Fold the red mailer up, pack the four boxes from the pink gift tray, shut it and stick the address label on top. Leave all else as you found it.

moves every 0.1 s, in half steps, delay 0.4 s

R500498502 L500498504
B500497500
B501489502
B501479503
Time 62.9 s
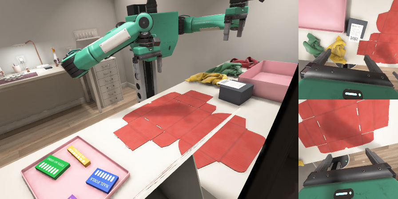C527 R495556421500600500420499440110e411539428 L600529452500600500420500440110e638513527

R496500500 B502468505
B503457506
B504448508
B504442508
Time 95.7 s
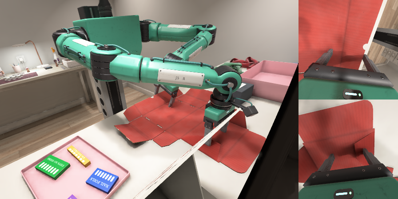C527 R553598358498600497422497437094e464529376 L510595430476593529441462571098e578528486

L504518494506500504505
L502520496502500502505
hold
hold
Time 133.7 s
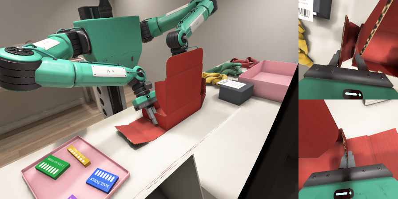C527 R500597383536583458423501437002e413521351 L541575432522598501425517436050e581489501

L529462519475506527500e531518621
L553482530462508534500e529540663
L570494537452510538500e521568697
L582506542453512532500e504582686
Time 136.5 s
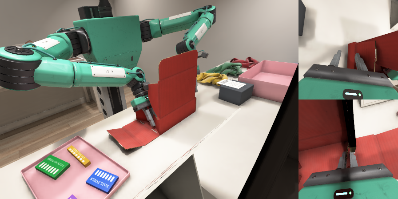C527 R499597381534582454421499439011e413522351 L544581417514588455420483442045e586500510

hold
hold
R502504506 L496504500500502498506
R500504504500492496500 L506500504496506506500
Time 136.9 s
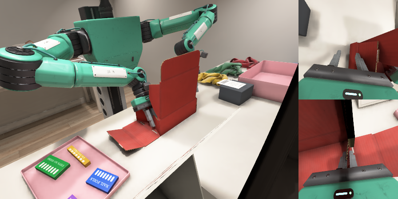C527 R498597380531583453419497441009e413521351 L545581417512588455420482442048e587501513

R498504504 L514496509491510516500
R496502504500490494500 L516492511487512519500e511512563
R494504502 L512490511483514521500
R492506498498492496500 L504488508481516523500
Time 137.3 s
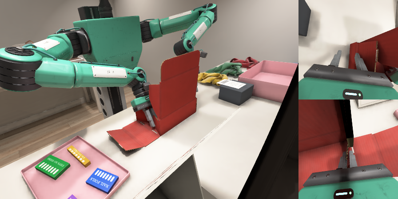C527 R498597380531583453419497441009e412521351 L545581417512588454420481443048e588502516

R490508498 L500484506479516525500
R488508497496494498500 L496480506477516527500
R490510500496494498500 L492482506477516527500
R492510502498496498500 L494488504485510517500
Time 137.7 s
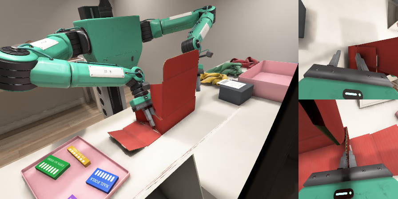C527 R498596380535582455421500438006e409521351 L548580419495584446419464453049e590505529

L496494502494504508500
L496498500
hold
hold
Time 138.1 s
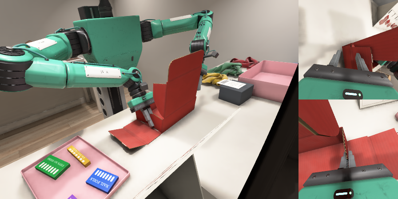C527 R496597380537582457424500435003e406521350 L547576420473571435423444470050e590510540

hold
hold
L496500504
hold
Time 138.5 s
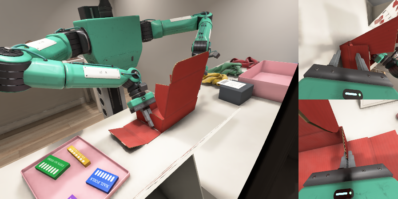C527 R496597380538582457424501435002e406521350 L547576420472570434424442471049e590510540

L498500502
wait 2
R498508500
R498510500 L496498500500498500500
R496514500 L484498499498496500500
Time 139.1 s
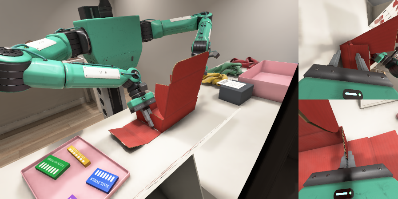C527 R496597380538582457424501435002e406521350 L547576420472570434424442471050e590510541

R496516500 L474500497498494502500
L470502491498496502500e501500478
L473504487498498502500e501500474
L475508483498500504500
L479512485498502504500
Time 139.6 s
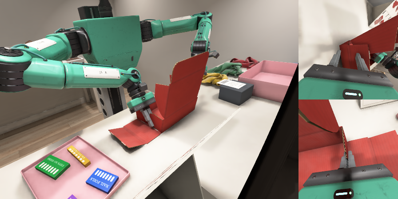C527 R496597380538582457424501435002e406521350 L545576420473569433424442470049e590511540

L476516491
L472520497
L468520503502500498500
L470518505506496492500
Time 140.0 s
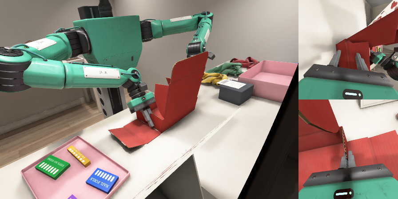C527 R496597380538582457424501435002e406521350 L541577418472568432427439469049e590511536

L480516501521488477500
L490514496534480463500e494474410
R496516498 L498510492536476460500e489462395
L502512492532476463500e483464397
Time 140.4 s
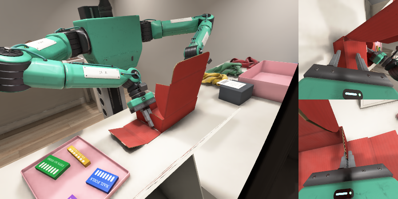C527 R496597380538582457424501435002e406521350 L536581417473568432426440469050e591515532

L504520494527480469500e478474405
L504522494523484475500e478480417
L502518498515490485500
hold
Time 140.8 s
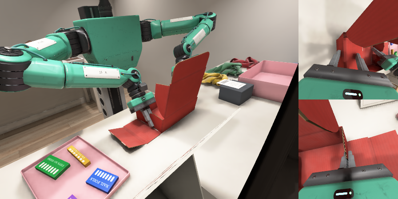C527 R496597380538582457424501435002e406521350 L534583417499584446421466449050e588509514

L502502502
hold
R500500500500500500500
hold
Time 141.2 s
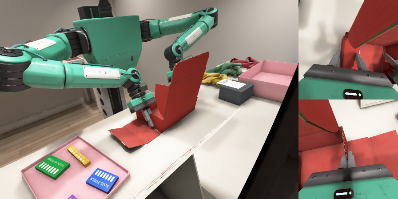C527 R496597379537582457424501435002e406521350 L534586416516589458423484438050e585507503

hold
hold
R500498502500500500500
hold
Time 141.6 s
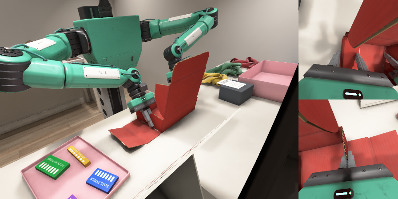C527 R496597379538582458424501434002e406521350 L535586416516589458423485438050e585507503

hold
hold
R498498502500500500515
R498498502500500500512 L504508504504498494500
L506516506511494488500
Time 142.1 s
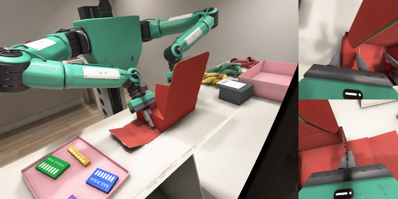C527 R496597379538582458425501434002e406521350 L535586416516590458423485438050e585507503

L510526508513492487500
R500500500 L514532511513492485500
L519534515509492478500
L519528513503494472500
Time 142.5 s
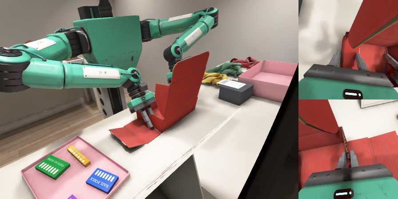C527 R496597380538583458425501434014e406521350 L535587416520590461424489436050e585506500

L518522511496498462500
L516520509494500456500e473504441
L516524507504500458495e469502435
L516532509515498467500e467504436
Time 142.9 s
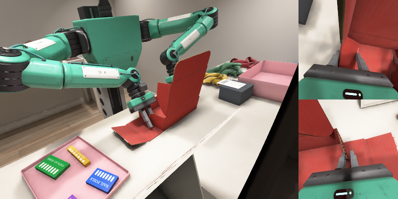C527 R496597380538583458425501434014e406520350 L537590417533588465426501433053e582507494

L516534511521496471500
L517534513523496473500
L515534513523496479500
hold
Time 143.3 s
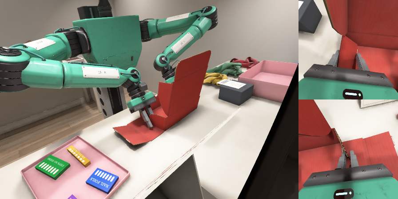C527 R496596379538583458425501434014e406520350 L539591418552576461427517434054e578506485

L515532513517494489492
hold
hold
hold
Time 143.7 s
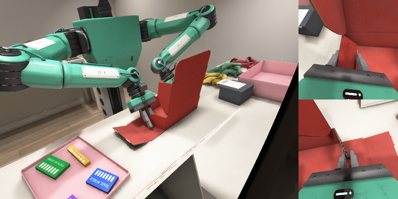C527 R496596380538583458425501434014e406521350 L539591418558573464428525435055e575505481

L514532511
hold
hold
R510504510496500498500
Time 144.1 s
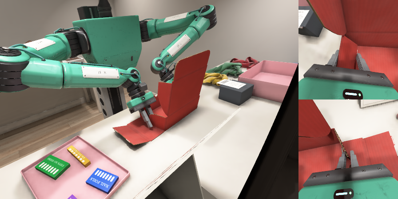C527 R496596379538583458425501434014e406521350 L539591418559573465428526435055e575505481

R515506521496498500500
R515506525498494502500
R511504519
R506504510
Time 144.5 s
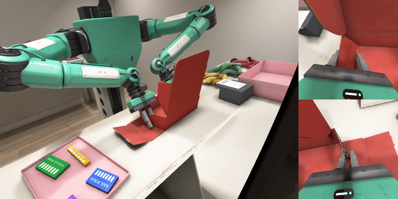C527 R497596380538582458425501434014e407521350 L539591418560573466429528436055e574505480

R502508504498500498497
R500514502498500500496
R500518502498500500514 L510528506506496496504
R500518504498500500503 L510520508
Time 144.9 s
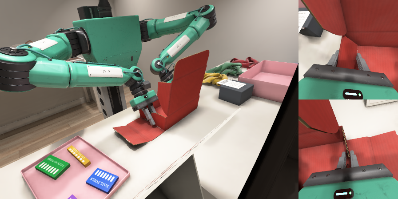C527 R499596383538583459427500432014e410521351 L540591419561573468430530436055e574505479

R498516504496500498500 L512512509504498498500
L516508511502498500500
L517504513500498502504
L515504513491498514506
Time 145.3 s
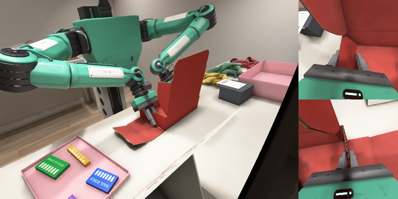C527 R499598383538584460427501432014e410522351 L540592419561573469430531436054e574505479

L516506511483496523509e537506562
R498510500 L514508509485498521500e530508553
L510508506
L508512504504500492500
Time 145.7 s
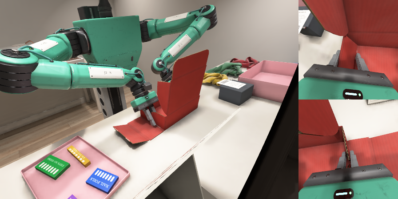C527 R499598384538584460427501432014e410522351 L541591420558575467429526435049e577505484

L508516504513500481500
L510516506517498477500
L510514508515498483500
hold
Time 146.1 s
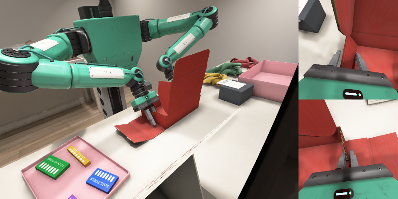C527 R499598384538583460427501432014e410522351 L543592421552577462427516433050e580506490

hold
hold
L508508506
R500498502500500500500 L500498502500500500500
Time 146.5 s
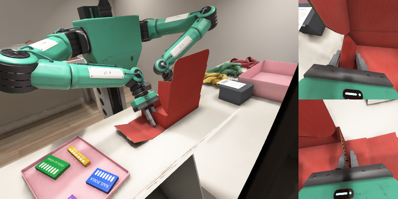C527 R499598383538583460427501432014e410522351 L543593421560573468430528435050e577506483

hold
R502500500
hold
hold
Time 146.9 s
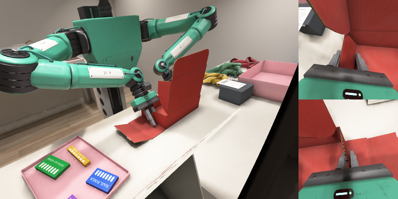C527 R499598384537584461427501432014e410522351 L543594421560574468430528435050e577506484

R496506500494500498500 L506504500504500496500
R494512498492500496500 L510510500508500492500
R492512498492500496500
hold
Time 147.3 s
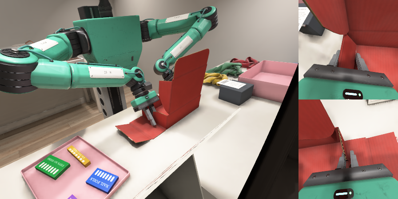C527 R499597384538584461427501432014e410522351 L543594421560574468430528435050e577506484

L504506500
hold
R498512502 L504504500500500498490
R500512504 L508504504500500498490
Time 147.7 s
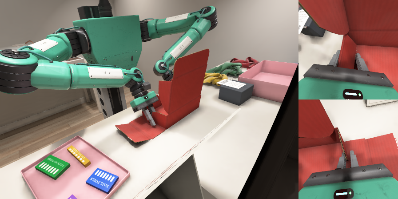C527 R499597383539582458427500432014e410522351 L544594421562573470430532436050e576506482

R504510506 L512504505500502500490
R506508508 L512504507500502498490
R506506508 L512504505502500498490
L510506504502500496490
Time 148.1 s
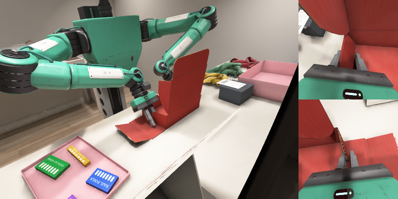C527 R499598383539582459427500432014e410522351 L545594422561573470430532436044e576506483

R502508502 L508506502502500496490
L506508502500498496490
R500508502 L504510502500498496490
L504514502
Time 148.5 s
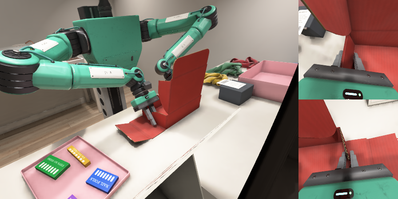C527 R500597384539582459427500432014e411523351 L546594422560574469429532437033e578505485

L504522502500500494500
L506530502498500494500
L506536502498498494500e493520482
L506538502498498494490
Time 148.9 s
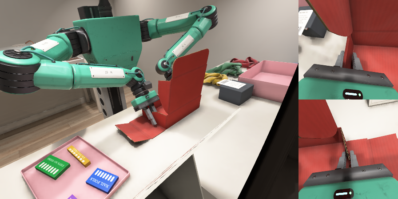C527 R500597384539582458427500432014e411523351 L546593422560574468428531438026e578505486

hold
L506536502
hold
L506534502
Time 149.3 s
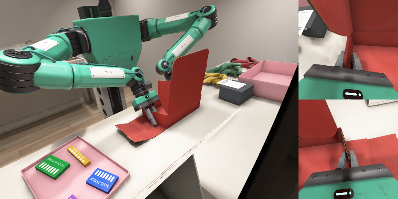C527 R500597384539582458427500432014e412523351 L547594422560573468429531437025e578505486

R500506502 L506524500500500494500
R500504502 L506512500502500496500
R500500502 L504504498504500496500
L504498498506500496500
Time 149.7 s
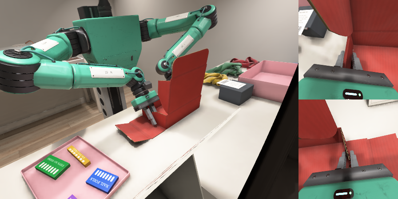C527 R500597384539582458427500432014e411523351 L547594423560573468429531437025e578505486

R498498502
hold
hold
R498502502 L502502504
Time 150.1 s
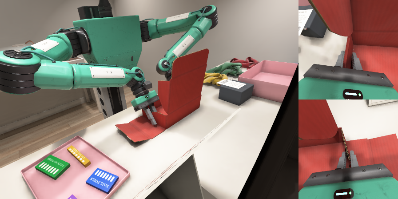C527 R500597384539582458427500432014e411523351 L547593422559574467427530438024e578505487

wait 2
R500502504498504498486 L502502504504498494514
R502502504496506498500 L504502504504498494504
R502502504496504498500
hold
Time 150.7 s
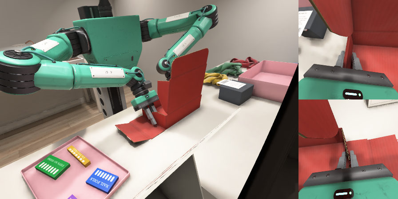C527 R500597384539581457427500432014e411523351 L547593422559574467427530438024e578504487

R496504500496502498500 L500500502
R496504500498502500500
R496508502500500502500
R494512502504500504500
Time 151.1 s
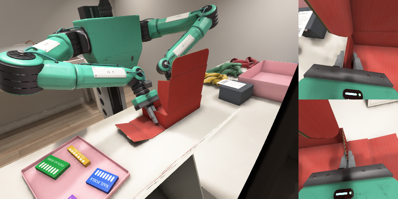C527 R501597385539581456425500434003e413523351 L547593422560574468428532438029e578504486

R492518504508500508500e502498500
R490524506511500513500 L502500502
R490524506511500513500
hold
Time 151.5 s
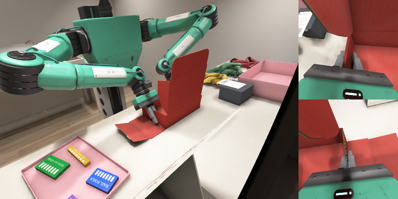C527 R501597385538581456425500434002e413524351 L547593422561573469429533438028e578504485

hold
R492516504 L504500500500502500489
R492512504 L504502498
L506500498500502500500
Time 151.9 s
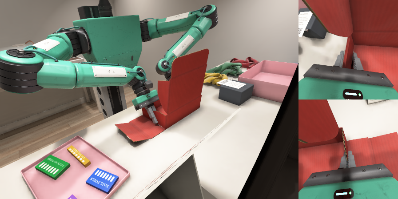C527 R500597385536584459424501435003e413523351 L547593422561573469429533438028e578505485

hold
hold
L504502502
L504504502502498494490
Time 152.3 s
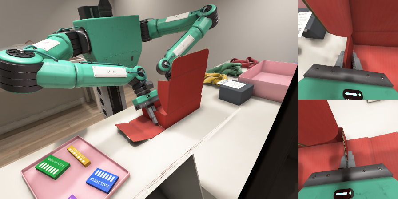C527 R500597385535585460424500435002e413522351 L547593422559574467427531439025e578504487

L504506502
L506510502
R492514504 L508518502502496490500
R492516504 L510526504500498490500
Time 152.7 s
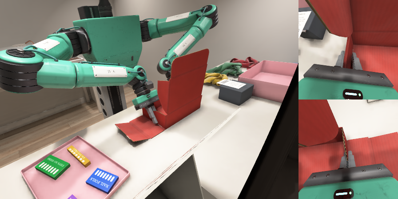C527 R500597385535585460424500435002e413522351 L547593421558574466426530440024e579504488

R492518504 L510534504499498488500e489520475
L512536505
hold
hold
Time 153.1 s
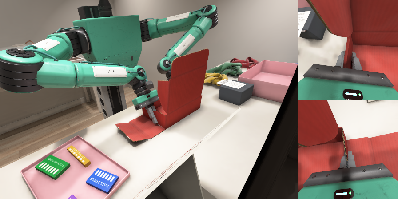C527 R500597385535585460424500435002e413523351 L547593421557574465425529440023e579505488

L508522502502496494527
L506510498502496498500
L504500496496498504500
L502492492490498508500
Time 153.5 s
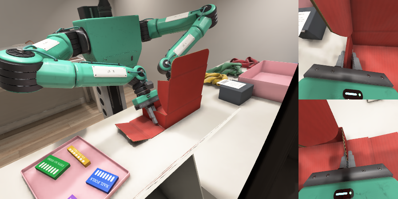C527 R500597385535585460424500435002e413523351 L547593421557574464425529440023e579504488

L500490496485498513500
L496490498483500519500
L492490498487500525500e520500547
L488490497497500530500
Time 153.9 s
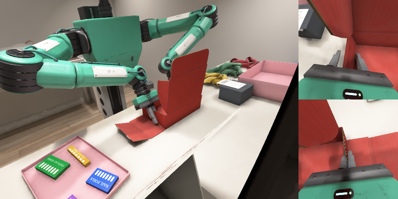C527 R500597385535585460424500435002e413523351 L547594421553576464424524439050e580505491

R492518502 L484490495508502536500
R492520502 L482492493516504539500
L486492495511502527500
hold
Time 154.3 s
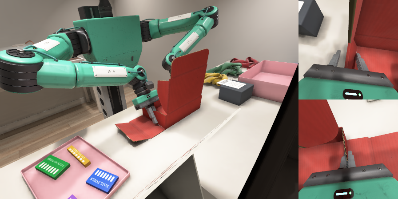C527 R500597386535585461424500435002e413522351 L546592420540582458422506437050e584505500

L498498500502500502500
hold
hold
hold
